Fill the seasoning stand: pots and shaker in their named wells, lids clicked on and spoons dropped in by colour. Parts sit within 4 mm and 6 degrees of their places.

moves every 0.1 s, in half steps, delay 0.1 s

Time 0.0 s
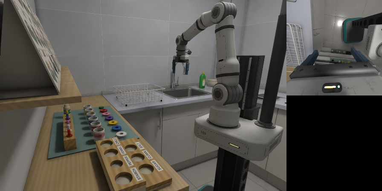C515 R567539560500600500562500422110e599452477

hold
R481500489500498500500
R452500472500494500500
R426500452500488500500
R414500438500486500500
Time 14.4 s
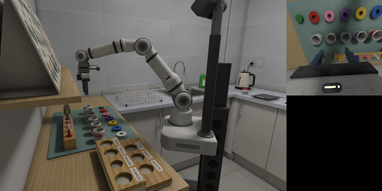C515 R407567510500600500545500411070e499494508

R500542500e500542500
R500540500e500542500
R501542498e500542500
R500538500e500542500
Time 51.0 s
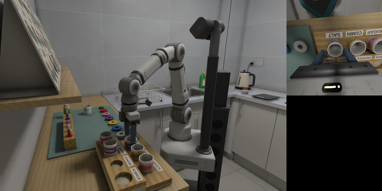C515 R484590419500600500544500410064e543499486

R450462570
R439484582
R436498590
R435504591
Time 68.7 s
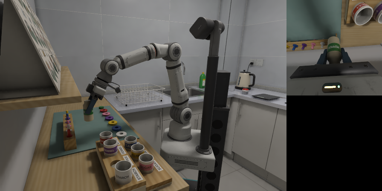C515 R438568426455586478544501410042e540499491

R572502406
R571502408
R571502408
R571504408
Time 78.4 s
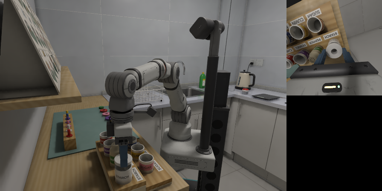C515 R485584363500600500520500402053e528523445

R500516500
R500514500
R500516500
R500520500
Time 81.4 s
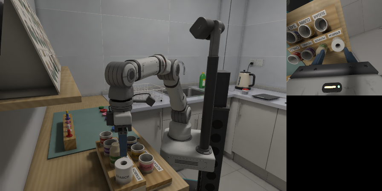C515 R483574368500600500520500402064e529519450

R477494608
R477510611
R477520611
R476524610
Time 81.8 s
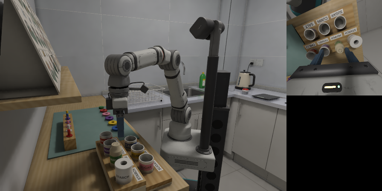C515 R479571390500600500520500402070e532508466

R476528610
R476528610
R476526610
R476526610
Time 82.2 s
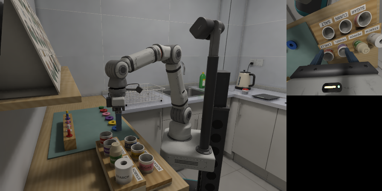C515 R474577413500600499520499402070e536502480

R477528608
R479528609
R476528610
R476528610
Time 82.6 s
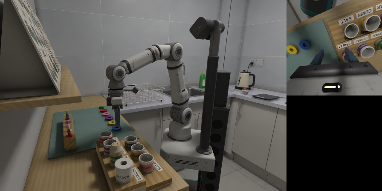C515 R469583436500600499520499402070e540499490

R477534608
R479540605
R478550596
R481558584
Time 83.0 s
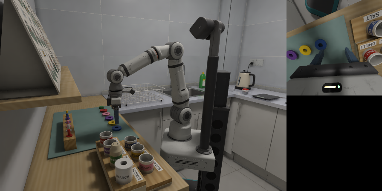C515 R463591461500600499520499402070e541497498

R488556557
R494544530
R498526511
hold
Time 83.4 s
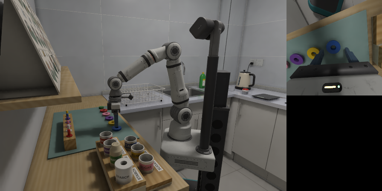C515 R461602471500600499520499402070e538498498

hold
hold
hold
R500516500
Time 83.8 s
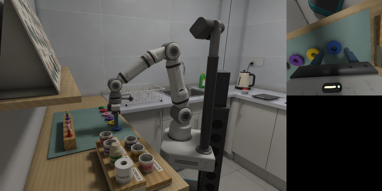C515 R461602471500600500520500402070e538498498

R503530499500500500475
R501530498
R500518500
R500508500
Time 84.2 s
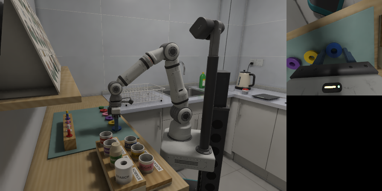C515 R461607471500600500520500402055e536499497

hold
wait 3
R505484493
R511464481
R522450454
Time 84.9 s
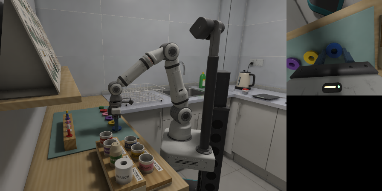C515 R461606471500600500520500402053e536499497

R533448428
R540452411
R543456406
R544462404
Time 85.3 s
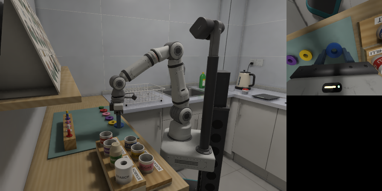C515 R469595455500600500520500402053e543497496

R545466400
R545468400
R545472400
R544480404
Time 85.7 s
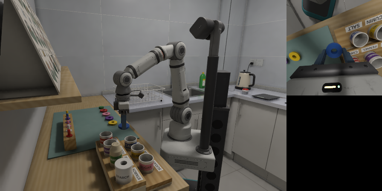C515 R478588435500600500520501402053e544498491

R541490412
R529506437
R516518463
R506514485
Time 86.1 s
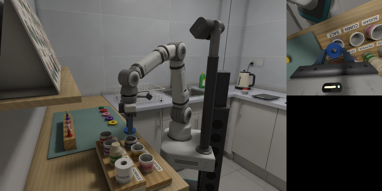C515 R485586420500600500520501402053e543499486

hold
hold
hold
R498510499
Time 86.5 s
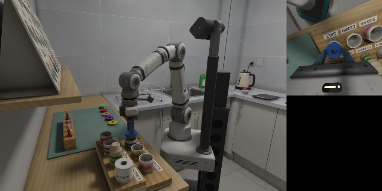C515 R486588418500600500520500402053e543499485

R498518499
R498520499
R499516502
R499516502
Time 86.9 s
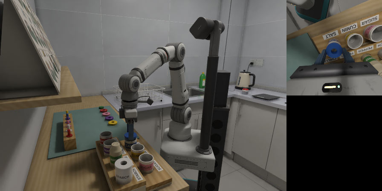C515 R486591417500600500520500402053e542499484

R500518500
R500520500
R500528500
R500528500
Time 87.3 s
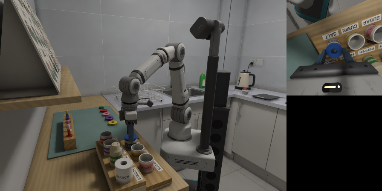C515 R486593417500600499520499402053e541500484

R500524500
R500508500
R500494500
R501484503
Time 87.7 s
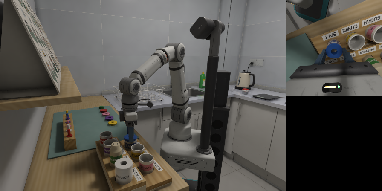C515 R486594417500600500520500402053e541500484

R502476501
R500482500
hold
hold
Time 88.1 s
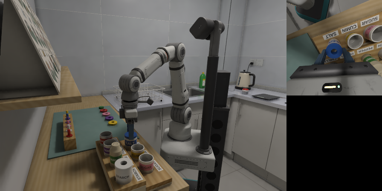C515 R486590417500600500520500402053e542499484

hold
R500510500
R500520500500500500511
R500518500
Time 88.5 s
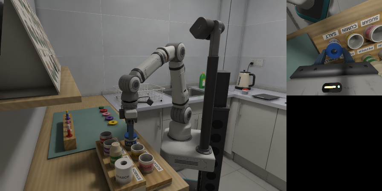C515 R485593417500600500520500402053e542500484

R500508500
R500502500
R500502500
hold
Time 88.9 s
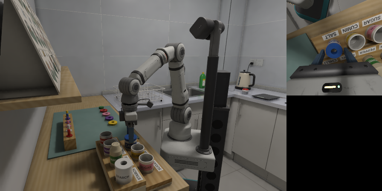C515 R486594418500600500520500402064e541500483

hold
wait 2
R498478506
R494456515
R484450537
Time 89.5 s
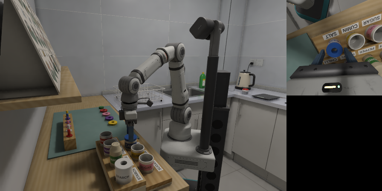C515 R485589419500600500520500402064e542499485

R474462560500500500506
R463482582
R457498594
R455514598
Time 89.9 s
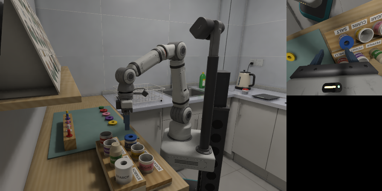C515 R479585432500600499520499402070e545498491

R455524598
R455530598
R455530598
R456530596
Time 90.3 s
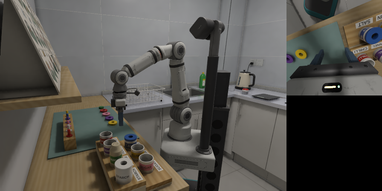C515 R468590454500600499520499402070e544497497

R456532596
R455532598
R455532598
R457530594
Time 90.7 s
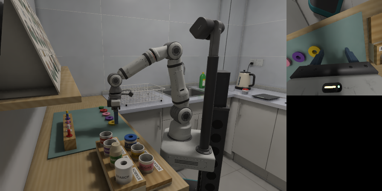C515 R459597475500600499520499402070e539498500

R459530588
R467524569
R479516549
R489506524
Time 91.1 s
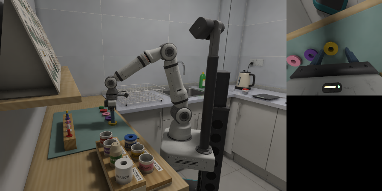C515 R453602488501600499520499402070e534499502

hold
R500500500
hold
R501502498
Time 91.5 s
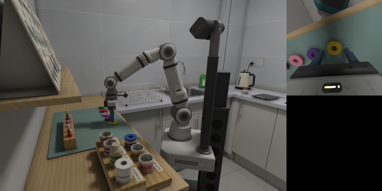C515 R452602490500600500520500402070e533499502

R501514498
R503528499500500500475
R503528499
R500518500
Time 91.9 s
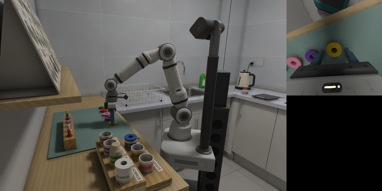C515 R452606490500600500520500402069e532500502

R500508500
hold
hold
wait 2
R503480495
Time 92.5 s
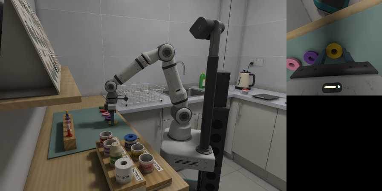C515 R452607490500600500520500402053e531500502

R509458484
R520442460
R530442436
R538452417
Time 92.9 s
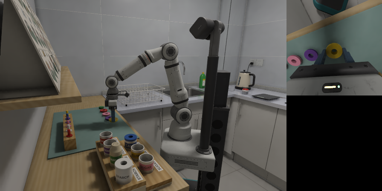C515 R456597483500600500520500402053e538498501

R542462407
R544470404
R545474402
R545478402
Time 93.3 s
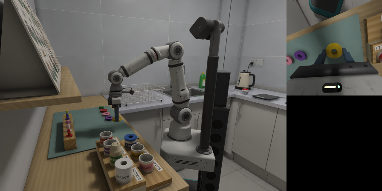C515 R465590463500600500520500402053e544497499

R546480401
R546480401
R546480401
R545482402
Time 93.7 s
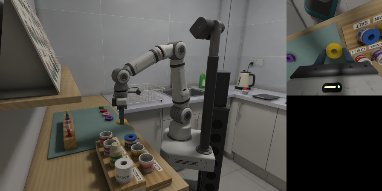C515 R475586443500600500520500402053e546497495

R545482402
R546482401
R546484401
R545488400
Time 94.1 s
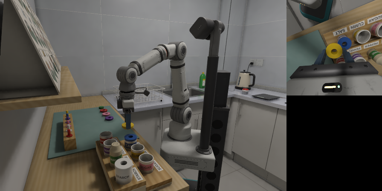C515 R484582422499600500520500402053e545498489

R544496401
R541508409
R536520423
R522530450
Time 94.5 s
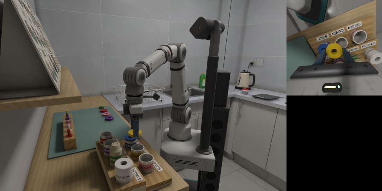C515 R492583405500600500520500402053e543500481

R511532474
R503522492
hold
hold
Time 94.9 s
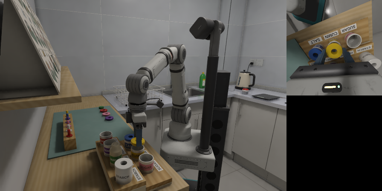C515 R494588400500600500520500402053e542502476

hold
R500510500
R500518500
R500520500
R500516500
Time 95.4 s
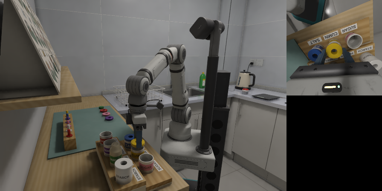C515 R494591400500600500520500402053e541502475

R498514499
R498516499
R500520500
R502526501
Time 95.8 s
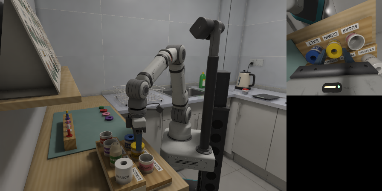C515 R494593400500600499520500402053e541502474

R502528501
R502522501
R502510501
R502498501
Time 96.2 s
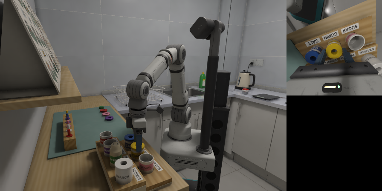C515 R494594400499600499520499402053e541502475

R502486501
R500478500
R500482500
hold
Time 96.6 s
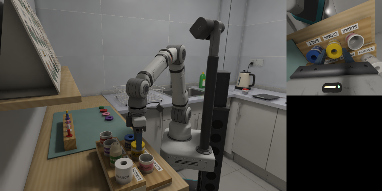C515 R494591400500600500520500402053e541502475

hold
hold
R500508500
R500518500500500500511
R500516500
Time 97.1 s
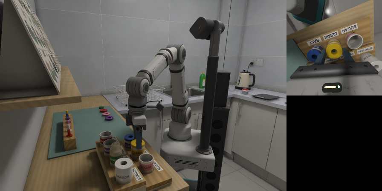C515 R494592400500600500520500402053e541502475

R500508500
hold
hold
hold
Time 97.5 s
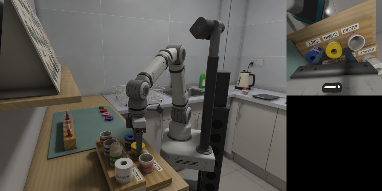C515 R494594400500600500520500402064e541503474

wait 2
R499478504
R495456511
R485448533
R472460558500500500506
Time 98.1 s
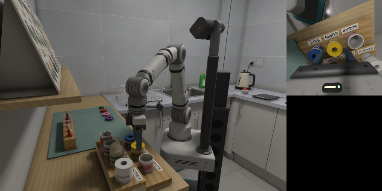C515 R494588402500600500520500402064e542501478

R461478585
R454492599
R452504605
R451510607
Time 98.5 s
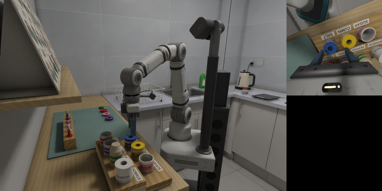C515 R485584419500600499520499402070e544498488

R449516606
R450518604
R450518604
R451518607
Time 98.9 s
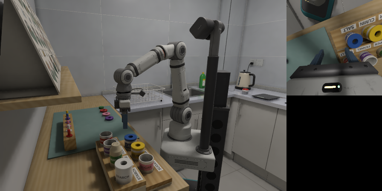C515 R475587441500600499520499402070e545497495

R449518606
R450518604
R450518604
R451518607
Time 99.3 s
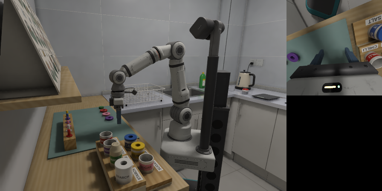C515 R466590460500600499520499402070e544497498

R449518606
R449518606
R449520606
R449520606
